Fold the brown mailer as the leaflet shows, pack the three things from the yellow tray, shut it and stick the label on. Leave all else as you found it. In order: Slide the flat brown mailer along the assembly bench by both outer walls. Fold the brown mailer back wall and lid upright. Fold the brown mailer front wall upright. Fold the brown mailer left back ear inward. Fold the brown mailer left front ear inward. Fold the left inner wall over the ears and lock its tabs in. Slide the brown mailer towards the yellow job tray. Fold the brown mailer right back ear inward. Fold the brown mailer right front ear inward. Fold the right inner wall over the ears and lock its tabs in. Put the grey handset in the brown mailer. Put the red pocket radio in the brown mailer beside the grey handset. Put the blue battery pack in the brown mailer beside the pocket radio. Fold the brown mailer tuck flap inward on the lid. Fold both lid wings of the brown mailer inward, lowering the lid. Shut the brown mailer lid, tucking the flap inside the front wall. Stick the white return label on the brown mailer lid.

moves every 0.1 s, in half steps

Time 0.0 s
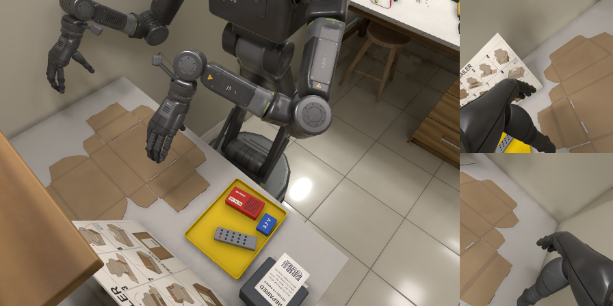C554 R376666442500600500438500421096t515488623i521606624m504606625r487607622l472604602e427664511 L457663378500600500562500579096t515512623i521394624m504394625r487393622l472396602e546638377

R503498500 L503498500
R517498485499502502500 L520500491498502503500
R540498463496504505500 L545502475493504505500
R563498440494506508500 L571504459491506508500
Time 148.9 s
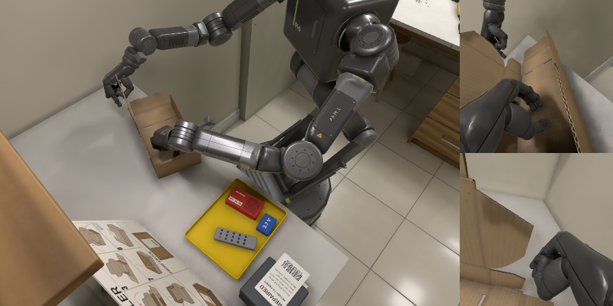C554 R404690440500592460405487470000t521544580i517548624m506544575r490540566l478539560e486667515 L451703400493600502565507425023t515472625i524434626m506435625r490460566l479461559e543656357

R510518485
R521536472
R540536482
R552522504500502502500 Lt499500500
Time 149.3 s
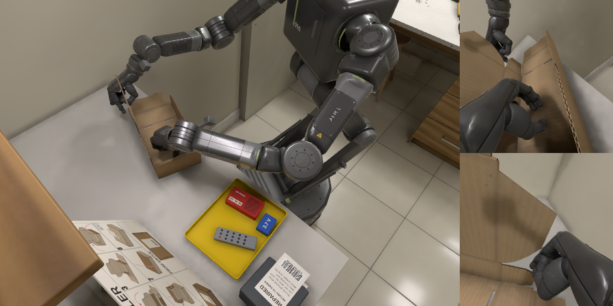C554 R408695436500592460405487470000t521544580i517548625m506544575r490540566l478539560e489671514 L451703400493600502566507425023t515472625i524434626m506435625r490460566l479461559e542656357

R563512517497502506500
R569506515497504508500i500498500
R572506500495508512500i500498500
R570508481494510515500i500498499 L504522500
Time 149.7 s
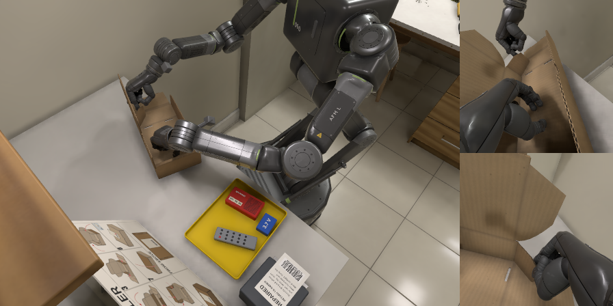C554 R422697438493591459405481474000t521544580i517550625m506544575r490540566l478539560e499680521 L451703400493600502565507425023t515472624i524434626m506435625r490460566l479461559e542656357

R560508462494514517500i500498499e556540486
R548504447494518521500i500498499e541526476
R531506437497520524500i501496499e522512464
R515506431503520525500e501498452
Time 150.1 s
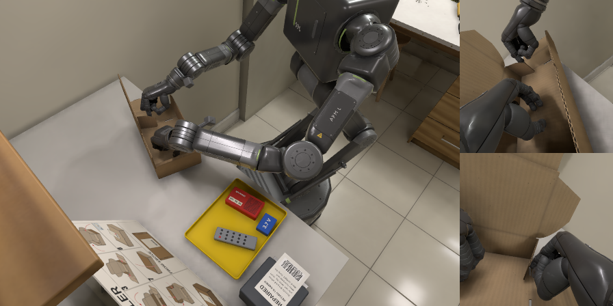C554 R432698429474587457407466487000t521544580i517548624m506544575r490540566l478539560e508686517 L452704400492600502565507425022t514472624i524434626m506435625r490460566l479461559e543656358

R497506433510518521500i500498499e486488440
R484504440514514518500e487484432
R486504462511510511500i500501500
Ri500501500 Lt500500501
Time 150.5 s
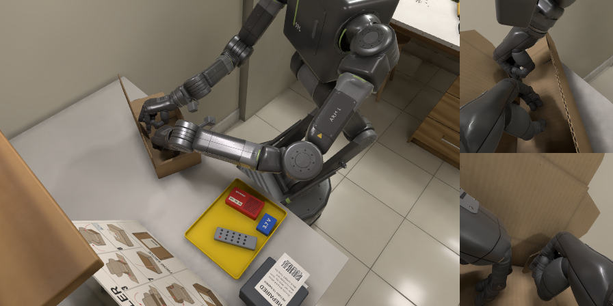C554 R431699417460585467411455493000t521544580i518545623m506544575r490540566l478539560e507684504 L452704400492600502565507425022t515472624i524434626m506435625r490460566l479461559e543656358

R496500502 Lt500500501
hold
Ri499502501
R499500506498498498500i499503501
